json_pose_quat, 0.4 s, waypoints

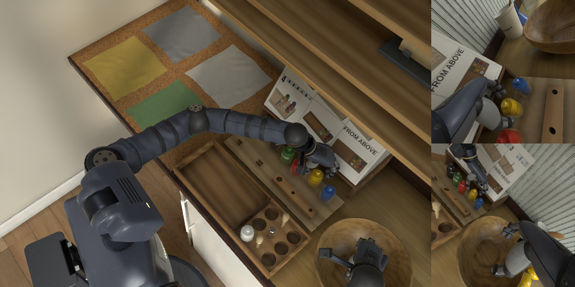R 573 -275 203, 0 0 -100, 87 50 0, 69, tips 15 5 124, 24 89 125, 6 89 126, -10 40 66, -21 39 59. L 685 28 87, 0 0 -100, -86 52 0, 51, tips 15 -15 124, 23 -81 125, 6 -80 125, -10 -40 66, -22 -40 59. Base. Camera 113 -374 1332, 22 45 -87, 90 -44 0
{"right": {"position": [0.573, -0.275, 0.203], "rotation": [0.001, -0.500, -0.866, -0.001], "gripper": 0.069, "thumb": [0.015, 0.005, 0.124], "index": [0.024, 0.089, 0.125], "middle": [0.006, 0.089, 0.126], "ring": [-0.010, 0.040, 0.066], "little": [-0.021, 0.039, 0.059]}, "left": {"position": [0.685, 0.028, 0.087], "rotation": [0.000, -0.492, 0.871, -0.003], "gripper": 0.051, "thumb": [0.015, -0.015, 0.124], "index": [0.023, -0.081, 0.125], "middle": [0.006, -0.080, 0.125], "ring": [-0.010, -0.040, 0.066], "little": [-0.022, -0.040, 0.059]}, "base": [0.000, 0.000, 0.000]}

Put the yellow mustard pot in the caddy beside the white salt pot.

{"right": {"position": [0.574, -0.275, 0.203], "gripper": 0.070, "index": [0.024, 0.088, 0.125], "ring": [-0.010, 0.040, 0.065]}, "left": {"position": [0.686, 0.029, 0.071], "rotation": [-0.001, -0.493, 0.870, 0.000], "gripper": 0.053, "thumb": [0.015, -0.013, 0.124], "index": [0.024, -0.080, 0.125], "middle": [0.006, -0.081, 0.126], "little": [-0.021, -0.039, 0.059]}}
